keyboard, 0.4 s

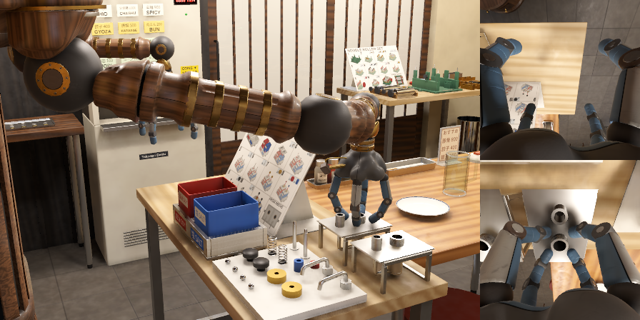R 300 557 1332, 0 100 -1, 35 1 94, 50, tips 0 -35 179, 35 0 179, 0 35 179, -35 0 179. L -255 445 1820, 1 100 -1, -93 1 36, 176, tips 0 98 179, 97 0 179, 0 -98 179, -98 0 179. Base. Camera 639, -1 29 96, 100 2 0

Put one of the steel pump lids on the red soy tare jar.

R> x23 thumb 0 13 0 index -13 0 0 middle 0 -13 0 ring 13 0 -1
